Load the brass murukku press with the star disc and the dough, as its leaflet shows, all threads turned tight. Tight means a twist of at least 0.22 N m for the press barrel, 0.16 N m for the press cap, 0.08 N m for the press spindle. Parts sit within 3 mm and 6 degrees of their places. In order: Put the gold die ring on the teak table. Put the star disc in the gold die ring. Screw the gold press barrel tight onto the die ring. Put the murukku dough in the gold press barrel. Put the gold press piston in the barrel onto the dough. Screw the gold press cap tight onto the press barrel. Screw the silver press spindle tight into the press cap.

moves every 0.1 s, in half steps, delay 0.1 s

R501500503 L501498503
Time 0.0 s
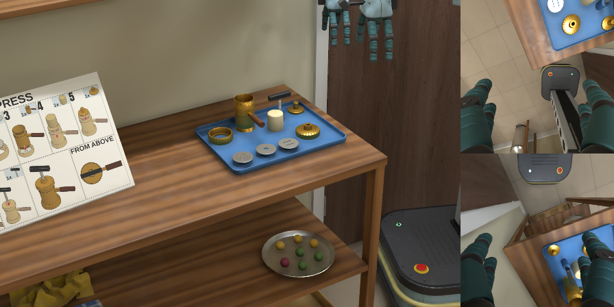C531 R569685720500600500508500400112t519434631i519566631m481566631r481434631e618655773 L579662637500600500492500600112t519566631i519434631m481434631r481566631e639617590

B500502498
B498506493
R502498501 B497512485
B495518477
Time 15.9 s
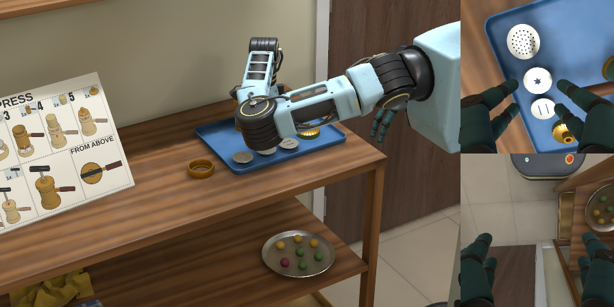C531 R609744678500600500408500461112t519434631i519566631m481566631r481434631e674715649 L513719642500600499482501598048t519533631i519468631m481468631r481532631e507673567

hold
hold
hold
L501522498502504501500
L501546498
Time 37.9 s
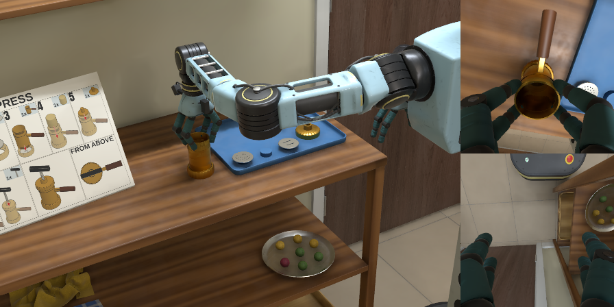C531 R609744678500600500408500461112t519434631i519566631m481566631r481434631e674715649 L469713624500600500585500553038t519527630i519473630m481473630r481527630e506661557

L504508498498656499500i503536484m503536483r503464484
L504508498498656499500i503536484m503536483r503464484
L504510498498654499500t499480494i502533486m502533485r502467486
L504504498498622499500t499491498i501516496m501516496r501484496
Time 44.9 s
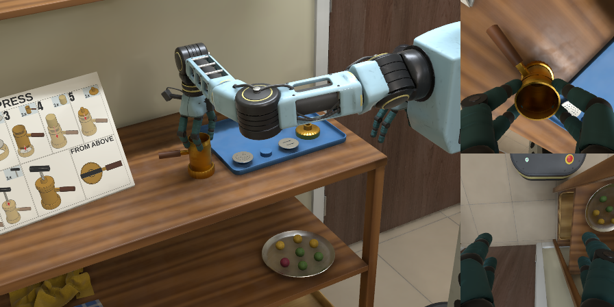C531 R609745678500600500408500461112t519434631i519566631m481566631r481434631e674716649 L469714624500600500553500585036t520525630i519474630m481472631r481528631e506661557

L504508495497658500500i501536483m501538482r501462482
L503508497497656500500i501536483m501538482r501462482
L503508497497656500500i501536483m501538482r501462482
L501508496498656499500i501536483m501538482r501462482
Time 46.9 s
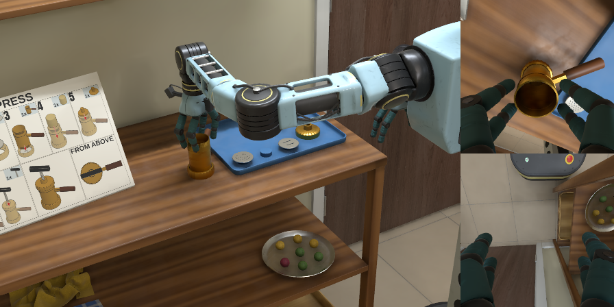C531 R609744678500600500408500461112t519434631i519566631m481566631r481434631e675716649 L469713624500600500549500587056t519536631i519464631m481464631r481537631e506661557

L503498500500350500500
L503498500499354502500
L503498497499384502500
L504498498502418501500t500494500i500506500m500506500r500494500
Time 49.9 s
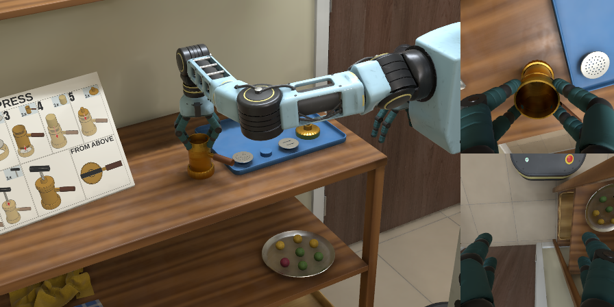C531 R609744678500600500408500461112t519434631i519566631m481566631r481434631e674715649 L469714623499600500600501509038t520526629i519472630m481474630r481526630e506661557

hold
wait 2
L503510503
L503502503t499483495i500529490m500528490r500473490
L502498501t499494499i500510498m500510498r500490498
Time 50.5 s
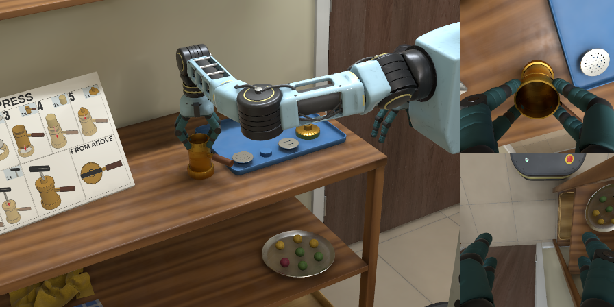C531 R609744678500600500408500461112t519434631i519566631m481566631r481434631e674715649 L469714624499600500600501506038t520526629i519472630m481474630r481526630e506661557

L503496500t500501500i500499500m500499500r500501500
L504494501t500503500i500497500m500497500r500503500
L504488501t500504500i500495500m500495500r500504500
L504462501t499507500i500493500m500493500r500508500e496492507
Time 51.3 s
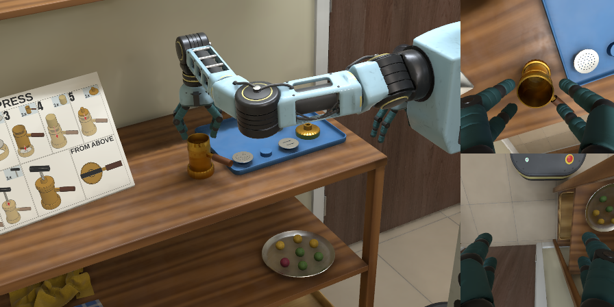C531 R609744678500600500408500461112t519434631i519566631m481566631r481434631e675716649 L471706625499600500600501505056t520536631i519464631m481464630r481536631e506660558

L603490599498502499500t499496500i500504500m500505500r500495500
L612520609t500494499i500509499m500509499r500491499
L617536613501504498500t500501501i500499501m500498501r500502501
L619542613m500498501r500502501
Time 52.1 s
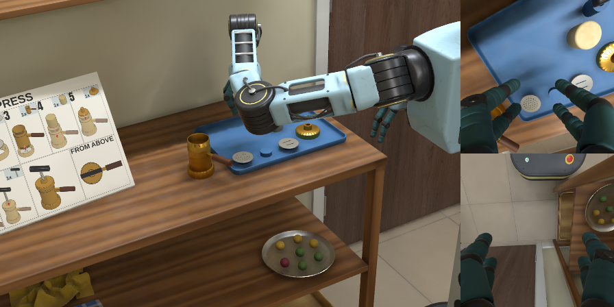C531 R609744678500600500408500461112t519434631i519566631m481566631r481434631e674715649 L503708657500600499600500503044t519530631i519470631m481470631r481530631e508672584

L595536590
L573528566
L549518544
L528510523
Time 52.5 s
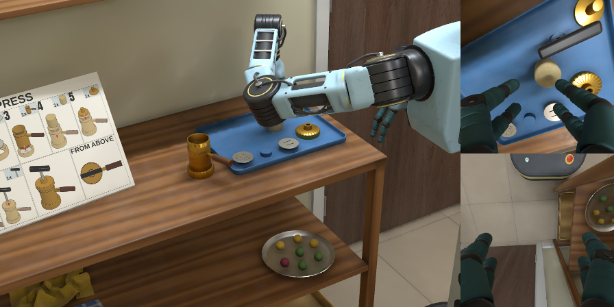C531 R609744678500600500408500461112t519434631i519566631m481566631r481434631e674715649 L518715673500600499600500501045t519531631i519470631m481470631r481530631e513675598

hold
hold
hold
hold
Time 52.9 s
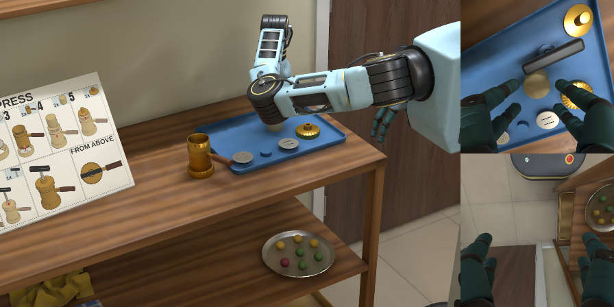C531 R609744678500600500408500461112t519434631i519566631m481566631r481434631e674715649 L522716676500600500600500501045t519531631i519470631m481470631r481530631e515676601

hold
hold
L501502498
hold
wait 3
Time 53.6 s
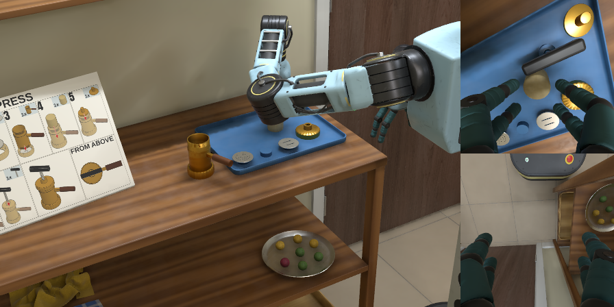C531 R609744678500600500408500461112t519434631i519566631m481566631r481434631e674715649 L522717676500600500600500501045t519531631i519470631m481470631r481530631e515676601

L501514498
L501528498
L501538498
L501538498
L501528498
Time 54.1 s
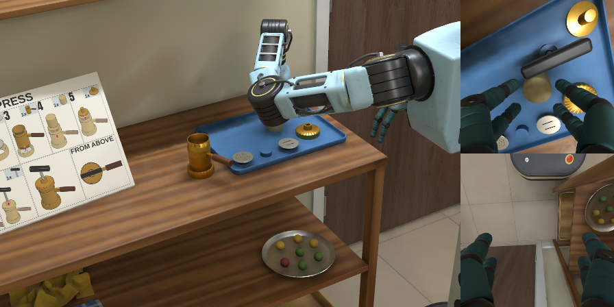C531 R609744678500600500408500461112t519434631i519566631m481566631r481434631e674715649 L521720676500600500600500501045t519531631i519470631m481470631r481530631e515677600

L501520498t500494500i500506500m500506500r500494500
L503512497t500488500i500512500m500512500r500488500
Lt500488500i500512500m500512500r500488500
L501502498t500498499i500503499m500504499r500496499
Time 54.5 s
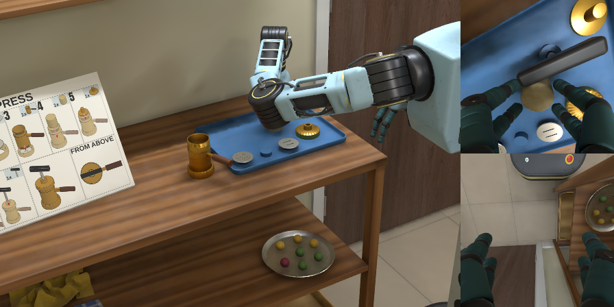C531 R609744678500600500408500461112t519434631i519566631m481566631r481434631e674715649 L521724676500600500600500501035t519525631i519474631m481474631r481526631e515679600

Lt500496498i500507498m500506498r500494498
Lt500497498i500506498r500495498
Lt500497499i500504499m500504499r500497499
Lm500503499r500497499
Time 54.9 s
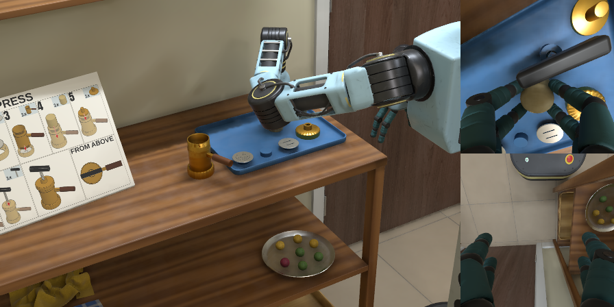C531 R609744678500600500408500461112t519434631i519566631m481566631r481434631e674715649 L521725676500600500600500501026t519521630i519479631m481479631r481521631e515679600

hold
L500496497
L489478485500502500500
L472456468500506500500
L443438440500510500500
L417428412500514500500
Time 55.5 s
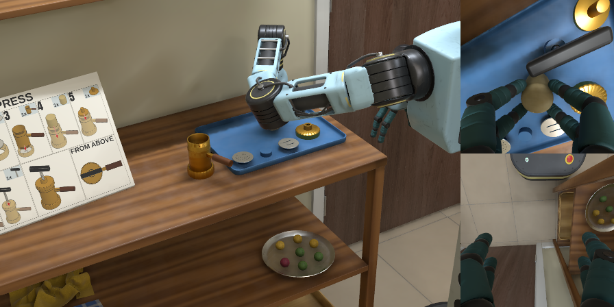C531 R609745678500600500408500461112t519434631i519566631m481566631r481434631e674716649 L518721673500600500600500500026t519521630i519479631m481479630r481521630e514678598

L398424394498516499500i500504499m500503499r500497499
L391422388498518499500t500497500i500505499m500504499r500496499
L389420384498520499500t500497499i500506498m500505499r500495499
L389422384497520500500
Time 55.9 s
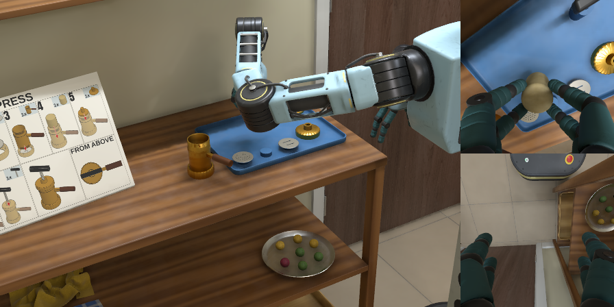C531 R609744678500600500408500461112t519434631i519566631m481566631r481434631e674716649 L503710657500600500600500491026t519521630i519479631m481480630r481520630e508671584

L387424382497520500500m500504499
L386428381499518502500
L386442381500518500500
L389458384499518502500
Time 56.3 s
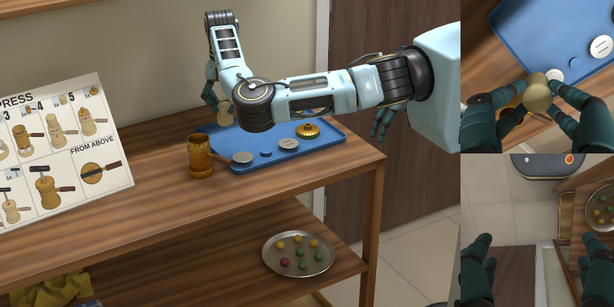C531 R609744678500600500408500461112t519434631i519566631m481566631r481434631e675715649 L484698639500600500598500480024t519521630i519480630m481480630r481519630e505663569

L412488406499514502500
L439512433499510502500
L467520462
hold
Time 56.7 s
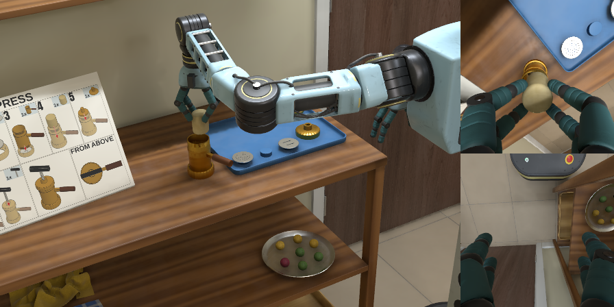C531 R609744678500600500408500461112t519434631i519566631m481566631r481434631e675715649 L470697625500600500596500473024t519521630i519480630m481480630r481519630e505658559

hold
Li500504499
hold
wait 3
L504496501
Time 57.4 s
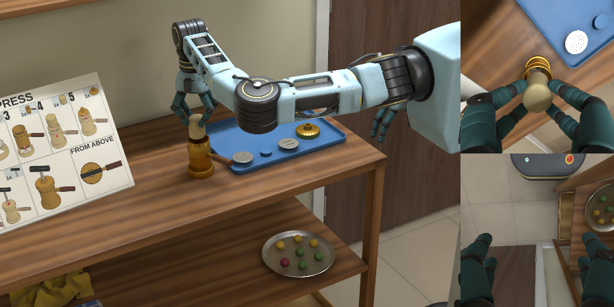C531 R609744678500600500408500461112t519434631i519566631m481566631r481434631e675715649 L469698623500600500596500472024t519520630i519480630m481480630r481519630e506658558

hold
hold
L504498498
L504498498
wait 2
L503510500
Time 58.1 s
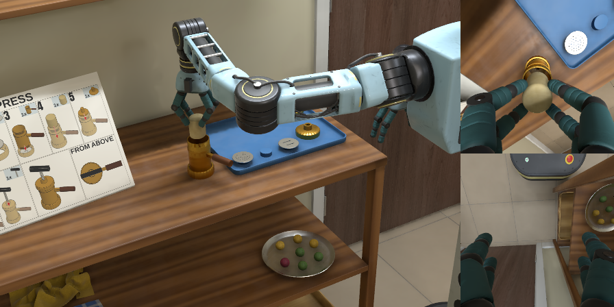C531 R609744678500600500408500461112t519434631i519566631m481566631r481434631e675715649 L469698624500600500596500472024t519520630i519480630m481480630r481519630e506658558

L503524500
L503534500
L503538500
L503538500
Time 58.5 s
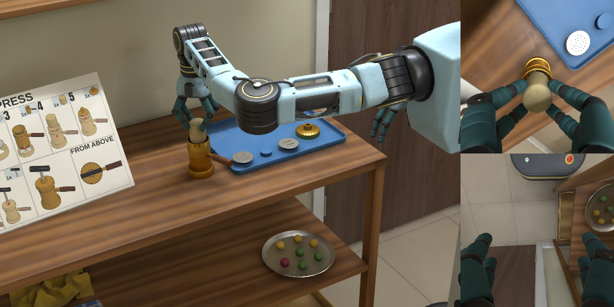C531 R609744678500600500408500461112t519434631i519566631m481566631r481434631e675715649 L469702624500600500596500472024t519520630i519480630m481480630r481519630e506658558

L504536498
L503526497
L503518497t500498500i500503499m500503499r500497499
L503510497t500499500i500501500m500501500r500499500
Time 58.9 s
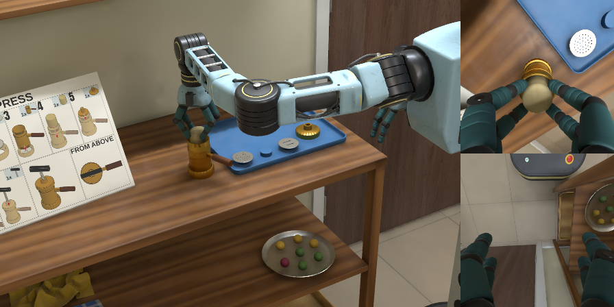C531 R609744678500600500408500461112t519434631i519566631m481566631r481434631e675715649 L469708624500600500596500472024t519520630i519480630m481480630r481519630e506658557

L503506500t500501500i500499500m500499500r500501500
L503502500t500503500i500497500m500496500r500503500
Lt500505500i500495500m500495500r500505500
hold
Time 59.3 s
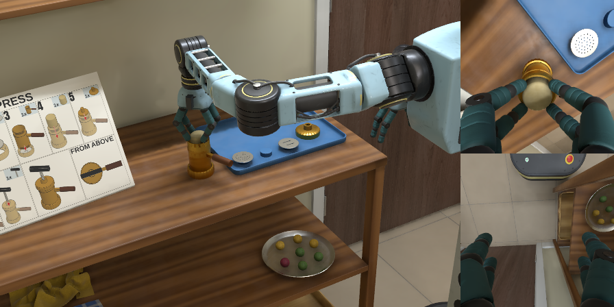C531 R609744678500600500408500461112t519434631i519566631m481566631r481434631e675715649 L469709624500600500596500472028t519522630i519478630m481478630r481521631e506658557

Lt500503500i500496500m500495500r500506500
Lt500502500i500497500
Lt500502501i500497501m500497501
L499498502t500507501i500493501m500493501r500507501
L487494518
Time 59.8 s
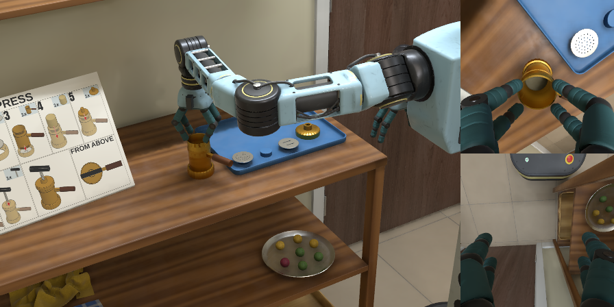C531 R609744678500600500408500461112t519434631i519566631m481566631r481434631e675715649 L469709624500600500596500472037t519527630i519474630m481473631r481527631e506658557

L473492535m500495500r500505500
L465492551
L461496556
L471512544
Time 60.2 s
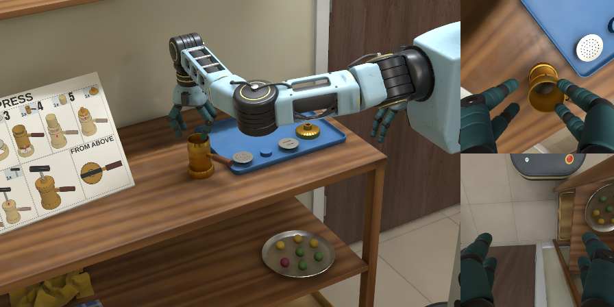C531 R609744678500600500408500461112t519434631i519566631m481566631r481434631e675715649 L465708628500600500596500472049t519533631i519468631m481467631r481533631e505662563

L485530524
L495546509
L502552501
L503552500
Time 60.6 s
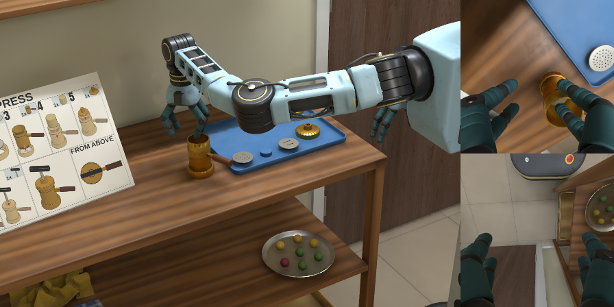C531 R609744678500600500408500461112t519434631i519566631m481566631r481434631e675715649 L462712634500600500596500472049t519533631i519468631m481467631r481533631e505665571

L503548500
L504532498
L504516495
L505504494
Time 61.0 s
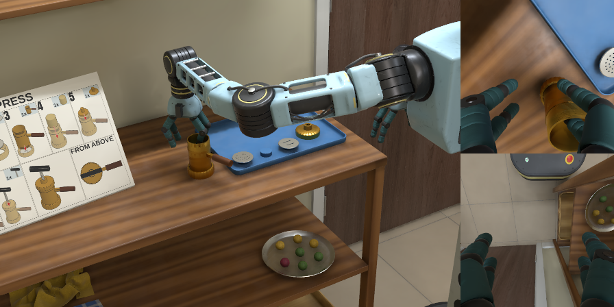C531 R609745678500600500408500461112t519434631i519566631m481566631r481434631e675715649 L462720634500600500596500472049t519533631i519468631m481467631r481533631e506667571

L505502491
Lr500501501
L506500492
L506500492
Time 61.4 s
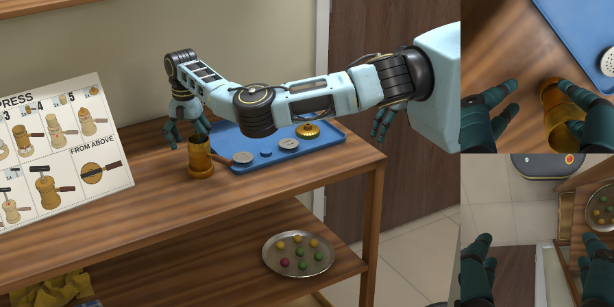C531 R609744678500600500408500461112t519434631i519566631m481566631r481434631e675715649 L462721633500600500596500472049t519533631i519468631m481467631r481532631e506667570

L506494492
L504472495
L500446500
L499426504
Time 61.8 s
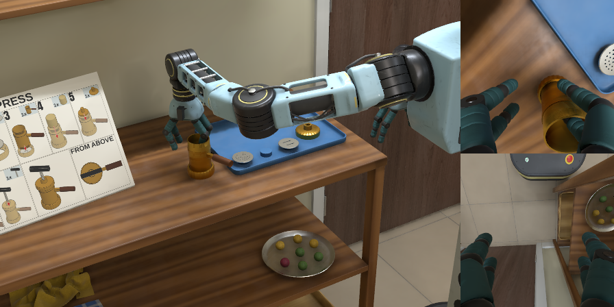C531 R609744678500600500408500461112t519434631i519566631m481566631r481434631e675715649 L462720632500600500596500472049t519533631i519468631m481467631r481533631e505666568

L501420506
L502440504
L502464501
hold
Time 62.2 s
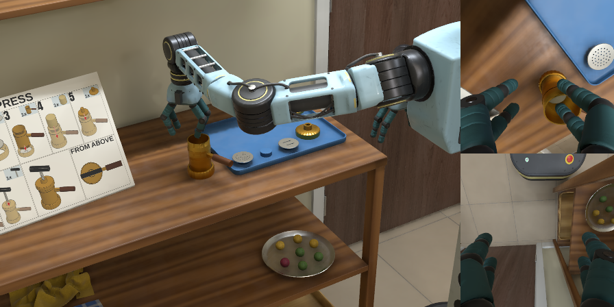C531 R609744678500600500408500461112t519434631i519566631m481566631r481434631e675715649 L462709633500600500596500472049t519533631i519468631m481467631r481533631e505664570

hold
hold
L504498498
L504494498
L504472498
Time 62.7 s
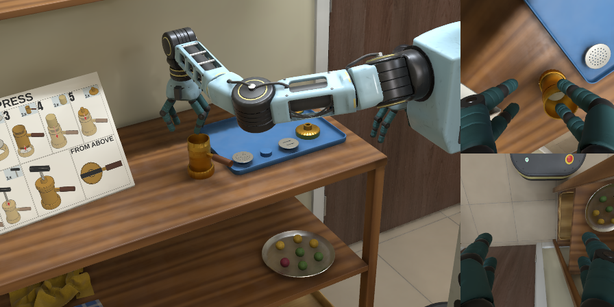C531 R609744678500600500408500461112t519434631i519566631m481566631r481434631e675715649 L462707633500600500596500472049t519533631i519468631m481467631r481533631e505664570

L504442498
L504402498
L513378497500502500500
L549398494500504500500
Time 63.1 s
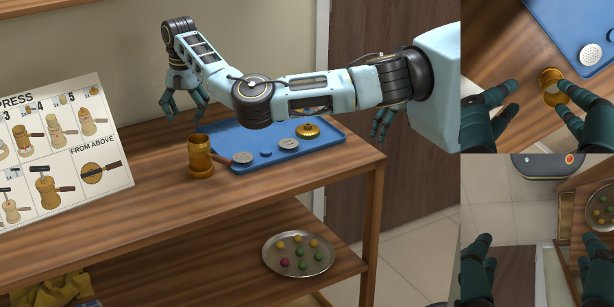C531 R609744678500600500408500461112t519434631i519566631m481566631r481434631e675715649 L462697633500600500596500472049t519533631i519468631m481467631r481533631e505662571

L592438496498508499500t500494500i500506500m500506500r500494500
L617492519498512499500t500498500i500502500m500502500r500497500
L624532549498514499500t500495499i500508499m500508499r500492499
L618558580500514497500t500495500i500505500m500505500r500494500
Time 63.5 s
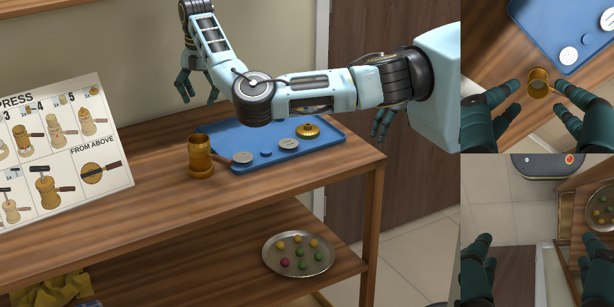C531 R609744678500600500408500461112t519434631i519566631m481566631r481434631e675715649 L475688634499600500595501468043t519530631i519470631m481470631r481530631e505660569

L614566601500514497500i500505500m500505500
L614562611500514497500t500496500i500505500m500504500r500495500
L614552616501514498500t500495500i500504500m500505500r500495500e514526592
L616538617501514498500t500497499i500504499m500504499r500495499
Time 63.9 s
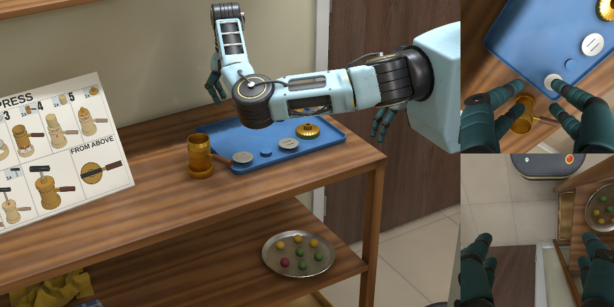C531 R609745678500600500408500461112t519434631i519566631m481566631r481434631e674715649 L492698650500600499592500461032t519524631i519476631m481475631r481524631e505665576

L616526620501514498500t500494499i500509498m500509498r500491498e527506608
L617516622501512498500t500499500i500502500m500502500r500497500e536500616
L616510623503512500500t500496500i500506499m500506499r500494499
L616506623502512501500t500501501i500497501m500497501r500504501
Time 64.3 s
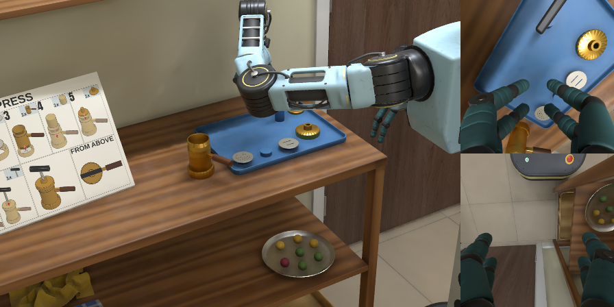C531 R609744678500600500408500461112t519434631i519566631m481566631r481434631e674716649 L510703669500600499589499454022t519520630i519482630m481481630r481518630e509667593

L616506623502514501500
L616512623502514501500
L610522615503514500500
L583556585r500501500
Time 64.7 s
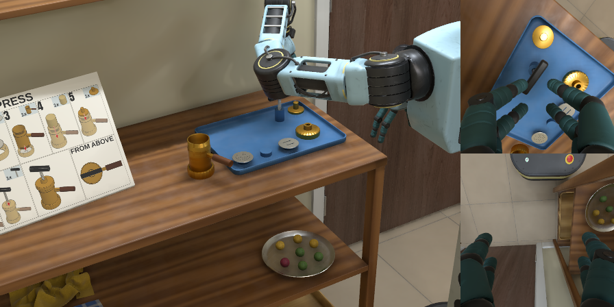C531 R609744678500600500408500461112t519434631i519566631m481566631r481434631e674715649 L528704689500600498586499448024t519520631i519480631m481479631r481521631e519666613

L553590549
L525598521
L509584505
L503554500
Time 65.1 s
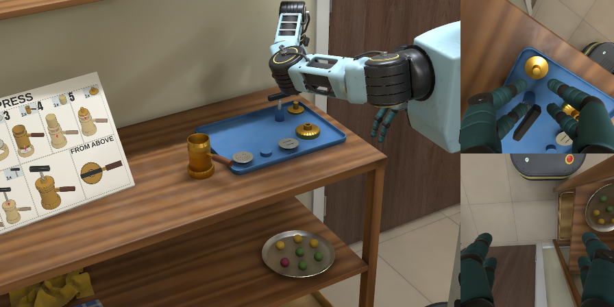C531 R609744678500600500408500461112t519434631i519566631m481566631r481434631e675715649 L536717698500600499584499446025t519521631i519480631m481479631r481521631e529668622

hold
hold
L501502498
hold
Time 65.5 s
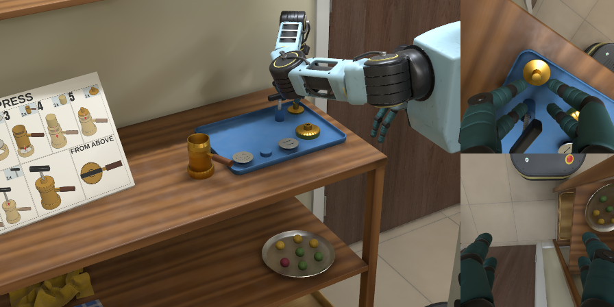C531 R609744678500600500408500461112t519434631i519566631m481566631r481434631e675715649 L536722698500600500584499445025t519521631i519480631m481479631r481521631e529671622

hold
hold
hold
L500498497
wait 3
L501514498
L503526497
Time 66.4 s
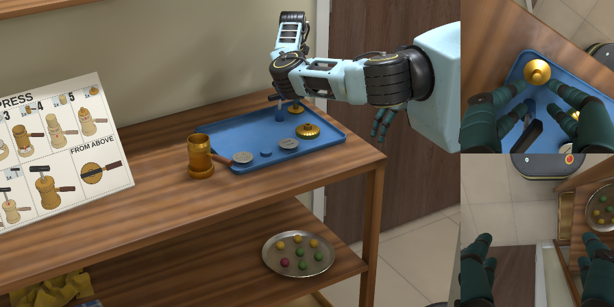C531 R609744678500600500408500461112t519434631i519566631m481566631r481434631e675715649 L536722698500600500584499445025t519521631i519480631m481479631r481521631e529671621

L501536496
L500534497
L501526498
L501518498t500495500i500505500m500504500r500495500
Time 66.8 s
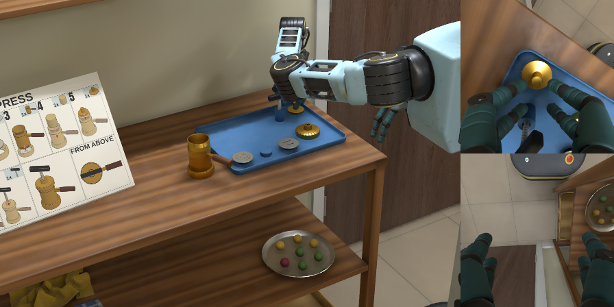C531 R609744678500600500408500461112t519434631i519566631m481566631r481434631e675715649 L536727698501600499584499445025t519521631i519480631m481479631r481521631e529673621

L501512498
L501508498t500495500m500504500r500495500
Lt500495500i500505500m500504500r500495500
Lt500495500i500504500m500504500r500495500
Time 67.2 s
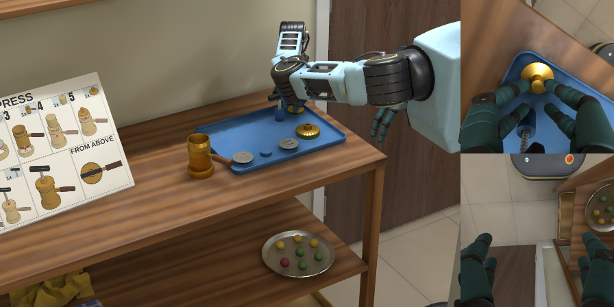C531 R609744678500600500408500461112t519434631i519566631m481566631r481434631e675715649 L536729698500600500584499445016t519516631i519484631m481482631r481517631e530674621

Lt500499500i500505500m500504500r500495500
Li500499500m500504500r500496500
Lm500504500
Lt500496499i500505499m500502500r500497499
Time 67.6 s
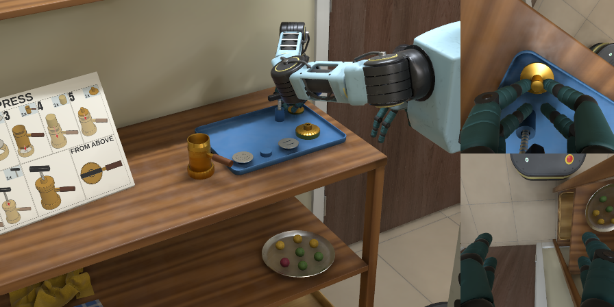C531 R609744678500600500408500461112t519434631i519566631m481566631r481434631e675715649 L536730698500600500584499445013t519515632i519485632m481486631r481512631e530674621

L503494497t500491497i500512496m500508497r500491496
L501470498t500487495i500518493m500513494r500485493
L501436498t500487494i500520491m500514493r500486493
L501392498t500487494i500520491r500489494
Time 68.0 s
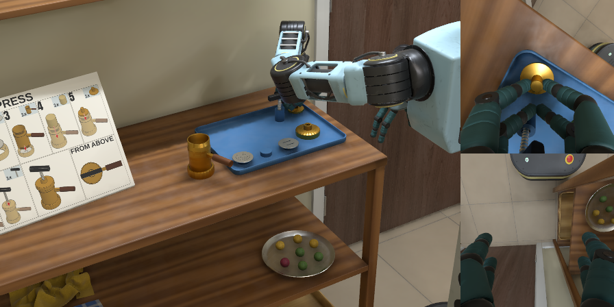C531 R609745678500600500408500461112t519434631i519566631m481566631r481434631e674715649 L536728698500600500584499445010t519512631i519486631m481493629r481505628e530674621

L507360495e494448510
L530358483500490500500t500488495
L556376464500476500500r500491496e483452496
L584418437500456500500e468460479
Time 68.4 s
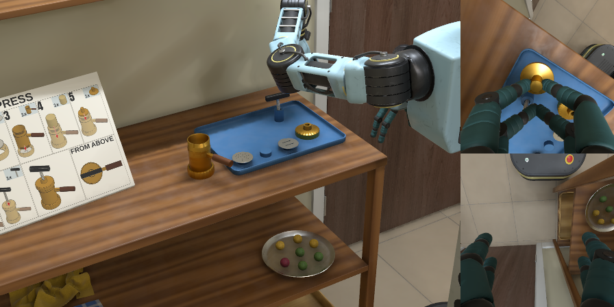C531 R609745678500600500408500461112t519434631i519566631m481566631r481434631e675716649 L538708697500600500585500448010t519512631i519486631m481494628r481503628e528667622

L589460413499438502500e457470461
L536490392498428499500e438488430
L464502381497426497500
L404502378497428497500
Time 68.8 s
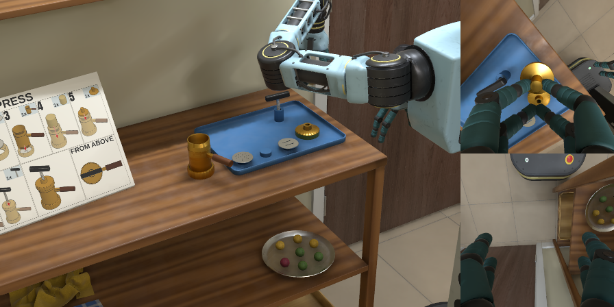C531 R609744678500600500408500461112t519434631i519566631m481566631r481434631e674716649 L547701684499600501597501477010t519512631i519486631m481493628r481504629e521662616

L374496379497430497500
L364490382497430497500
L362484385498430499500
L362482385497430500500
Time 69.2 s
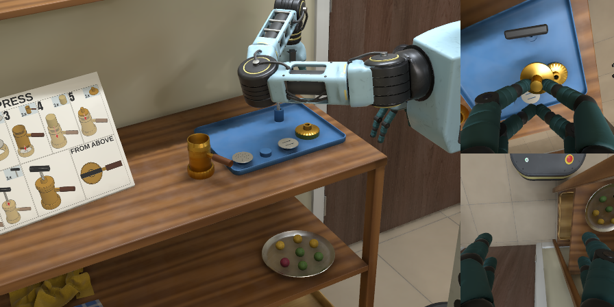C531 R609744678500600500408500461112t519434631i519566631m481566631r481434631e675715649 L528701665500600501599500515010t519512631i519486631m481493628r481504629e509662596

L360482383497432500500
L359482385497432500500
L359480385499432502500
L359480385499432502500
